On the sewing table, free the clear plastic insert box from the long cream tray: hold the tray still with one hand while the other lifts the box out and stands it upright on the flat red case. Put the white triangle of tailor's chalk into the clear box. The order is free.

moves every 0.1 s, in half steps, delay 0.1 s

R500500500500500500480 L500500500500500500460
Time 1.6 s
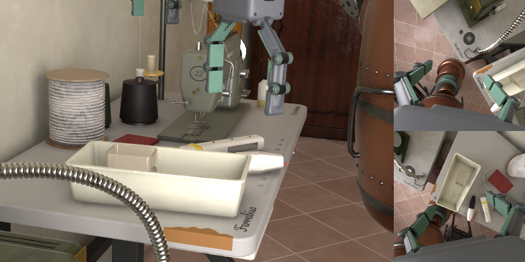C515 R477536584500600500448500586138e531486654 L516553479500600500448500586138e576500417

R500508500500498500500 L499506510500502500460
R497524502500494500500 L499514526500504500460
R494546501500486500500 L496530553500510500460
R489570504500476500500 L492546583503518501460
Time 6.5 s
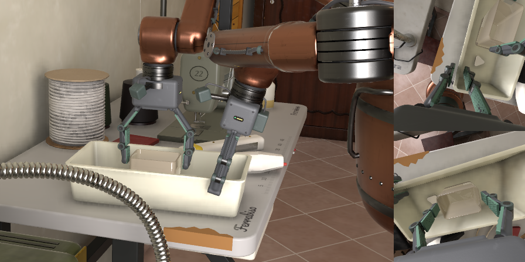C515 R480610579500600500401500517118e517495645 L513611554476596511517493598028e552529465

R502500499500500500474 L502502499500500500472
hold
hold
R500500500
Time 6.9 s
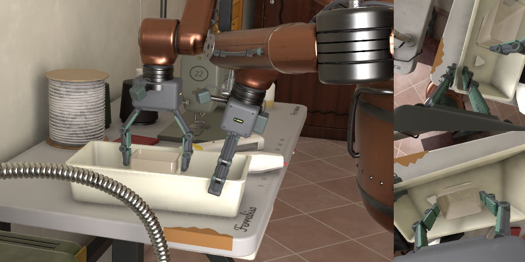C515 R480610579500600500401500517108e516496645 L513611554476596511517493598016e552529465

hold
hold
hold
R500500500500500500492
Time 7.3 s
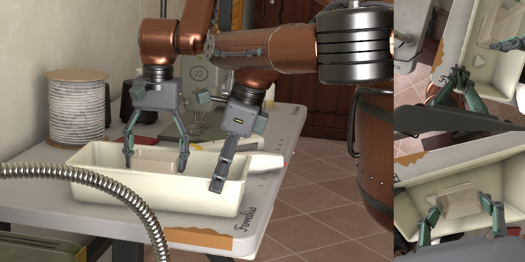C515 R480610579500600500401500517099e516496645 L513611554476596511517493598004e552529465

hold
hold
hold
R502500499
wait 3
R502482499
R502460499
R500422500
R500392500
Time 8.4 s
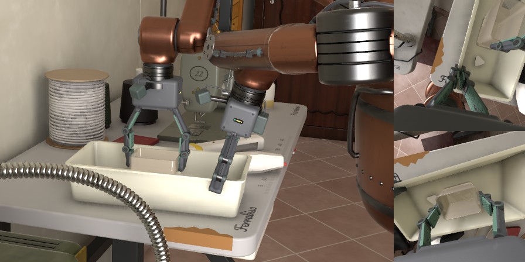C515 R480609579500600500401500517099e517495646 L513611554476596511517493598003e552529465

R499370503500508500500
R498362513500516500500
R491380537500528500500
R485408566502540499500
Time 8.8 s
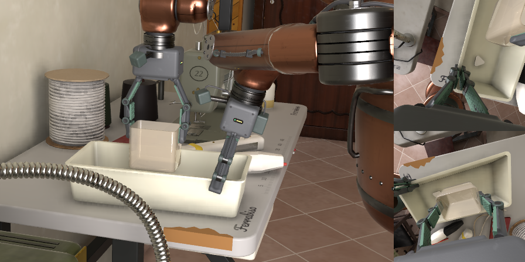C515 R480592580499600500402499520099e524493652 L513611554476596511517493598003e552529465

R477446589501548497500
R474476600501552497500
R474492600500552500500
R475502597503552501500
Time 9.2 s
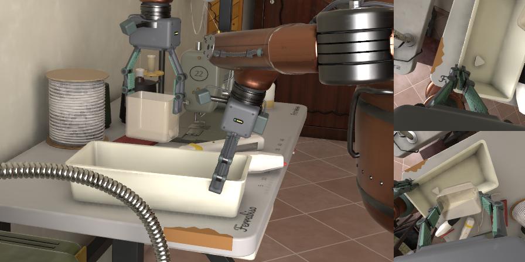C515 R476580593500600499410501544099e535495660 L513611554476596511517493598003e552529464

R476502595503552501500
R477504592503554501500
R477504589500554500500e534518522
R478504586500554500500e533516521
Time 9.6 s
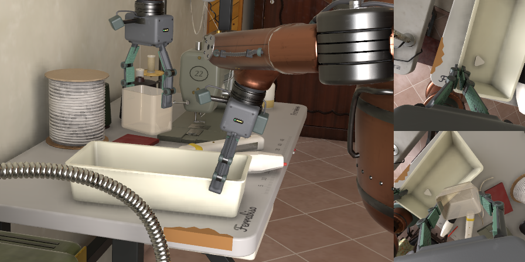C515 R473581605500600500423500564099e539496663 L513611554476596511517493598003e552529465

R479502584500552500500
R479502584501552502500
R479504584503552501500
R479502584501552502500
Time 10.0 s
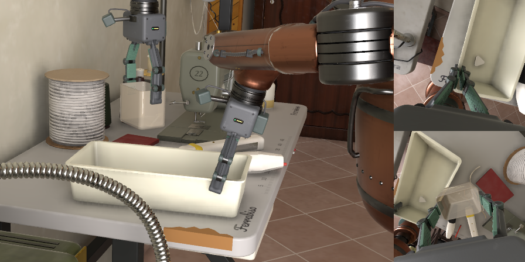C515 R469581618500600499444501583099e544498666 L513611554476596511517493598003e552529465

R479504584500552500500
R479502584500552500500
R477502585502552499500
R478502586503554501500
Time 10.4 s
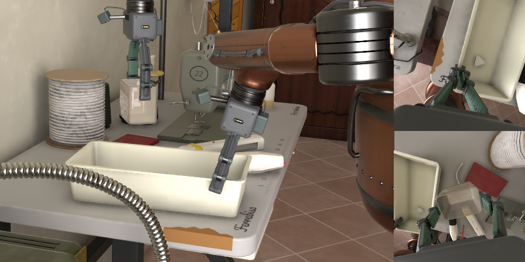C515 R466582631500600499469501595099e546498667 L513611554476596511517493598003e552529465

R477504589503554501500e504504502
R477508592501554502500e501504502
R476516595501552502500e496506500
R476528595501552502500
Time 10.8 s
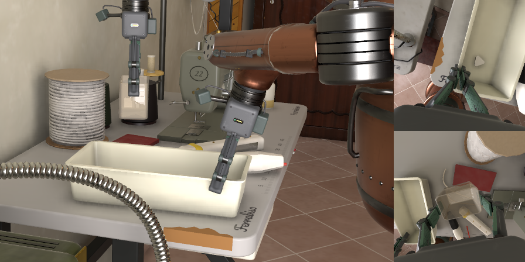C515 R462583644501600500497500600099e547499667 L513611554476596511517493598003e552529465

R480552585503550501500
R482570573503550501500
R488576551503542501500
R492568530501532502500
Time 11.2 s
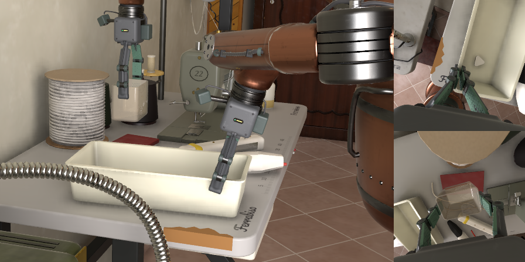C515 R458589658501600500524500597099e544498666 L513611554476596511517493598003e552529465

R498546513
hold
hold
R502502499
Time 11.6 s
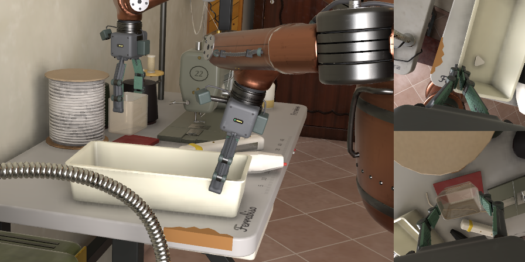C515 R457598662500600500537500593099e540498664 L513611554476596511517493598003e552529464

hold
hold
R500514500
R500528500
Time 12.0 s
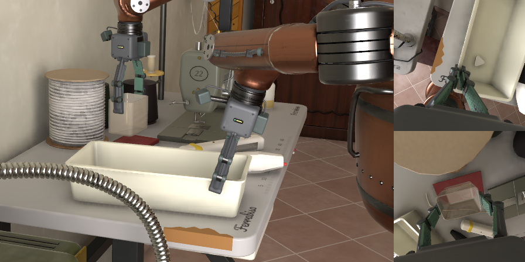C515 R457599662500600500537500593099e540498664 L513611554476596511517493598003e552529465

R500542500
R500548500
R500542500
R502534499500502500515 L500498500500500500520
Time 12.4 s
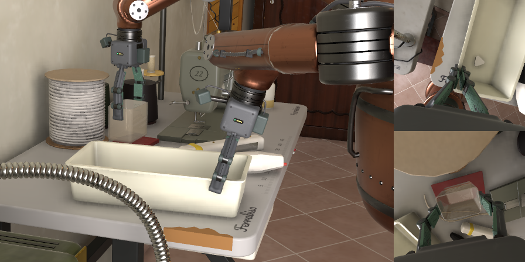C515 R457604662500600500537500593099e538497662 L513611554476596511517493598003e552529465

R502520499
R502510499
hold
hold
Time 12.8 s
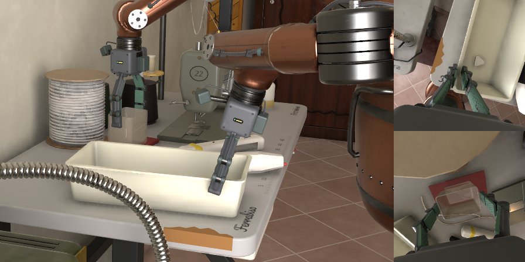C515 R457608662500600500538500593114e535497661 L513611554476596511517493598018e552529465

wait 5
R502498499
hold
hold
R502478499 L503482498
R501456497500498500460 L507462496
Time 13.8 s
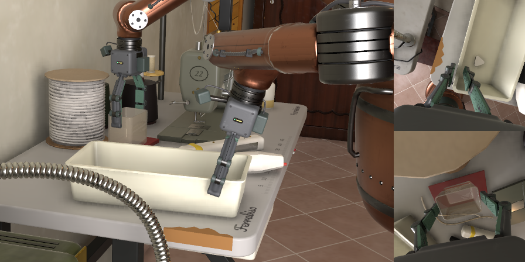C515 R457608662500600500538500593114e535497661 L513611554476596511517493598026e552529465

R503420494500498500460 L516430491
R509398483500498500460 L528408484
R525408451501496497460e550494522 L550398471
R542434416500494496460 L571402459
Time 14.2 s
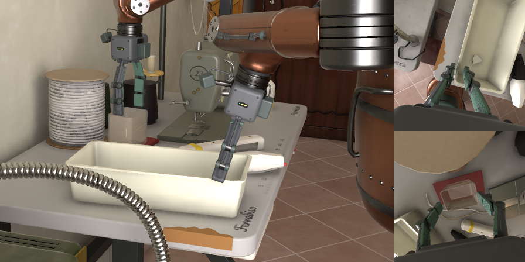C515 R458597661500600500537500593097e540497664 L515601553476596511517492598026e552524463

R556466385499490494464 L585414451
R565486368498488492500 L587426447
R569496363498488492500 L577442453
R570502361497486490500 L560456463
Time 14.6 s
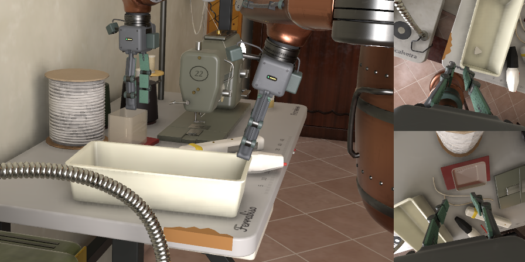C515 R466591644503600500533499595062e546497666 L527588546475596512517492598026e554515454

R570504361497486490500 L540474477
R568504362497486490500
R568504362497486490500
R568504362496486489500
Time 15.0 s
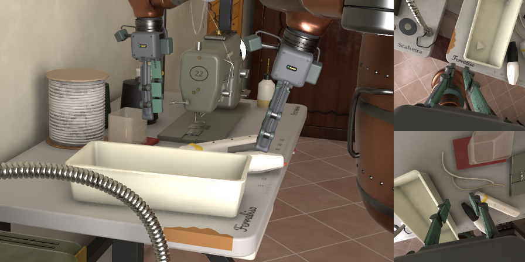C515 R477592621507600499525499597057e545496665 L533584542476596512517492598026e556511449

R570504361496486489500
R569504359496486489500
R570504361497486490500
R568506362498486492500
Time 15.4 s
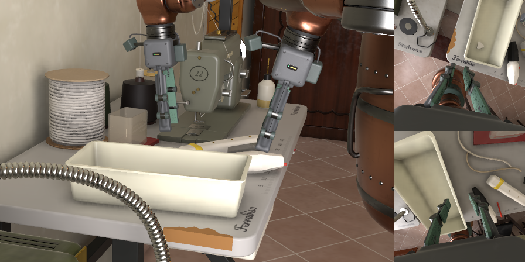C515 R487593603512599499519499598057e540495663 L533584542476596511517493598026e556511449

R567510367496488493500
R562514375496490493500e429492449
R551520399e437492451
R536524426498494497500e448494458
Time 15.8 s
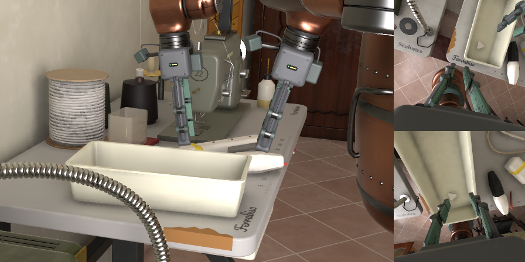C515 R497595583516599499512499599057e529495656 L533584542476596511517493598026e556511449

R523520457
hold
hold
hold
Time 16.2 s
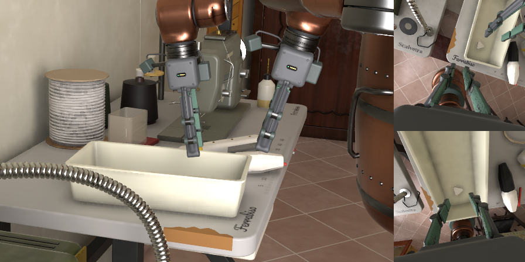C515 R500597576517599499510499599057e522494651 L533584542476596511517493598026e556511449

hold
hold
R503520498
R507544496500502500500
R511574496
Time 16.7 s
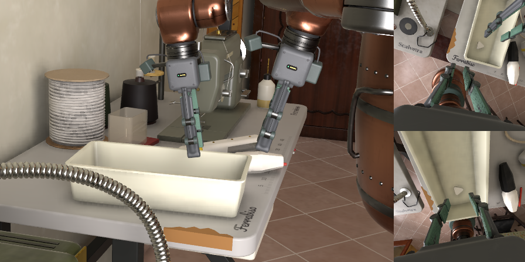C515 R501599575517599499510500599057e522495650 L533584542476596511517493598026e556511449

R516596496
R519604496
R519600496
R517584497
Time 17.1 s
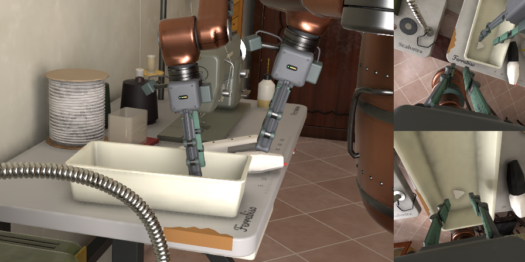C515 R502610575518598499511499599057e517497647 L533584542476596511517493598026e556511449

R512562497
R509538499498502501500
hold
hold
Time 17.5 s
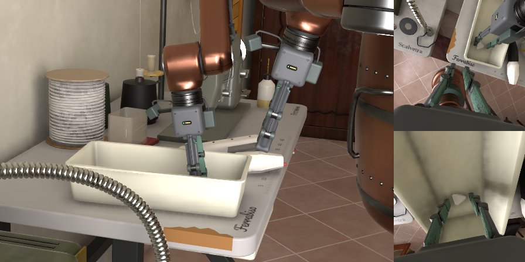C515 R504622574518598499511499599057e513501643 L533584542476596511517493598026e556511449

R500502500500500500478
hold
R500500500
hold
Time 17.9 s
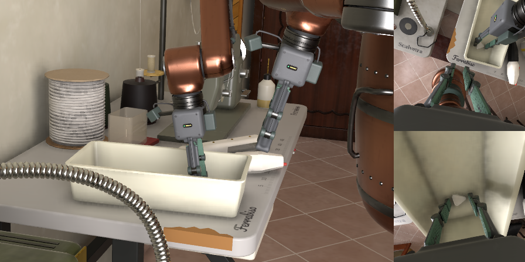C515 R504623575517598498512500599049e512502643 L533584542476596511517493598026e556511449

hold
hold
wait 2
R497480499
R494456501
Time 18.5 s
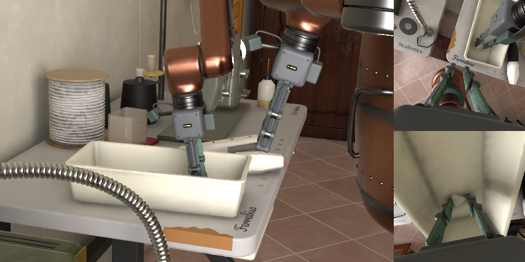C515 R504623575518598499511499599038e512502643 L533584542476596511517493598026e556511449

R487420501
R481390504
R476368507501502502500
R472362516501504502500
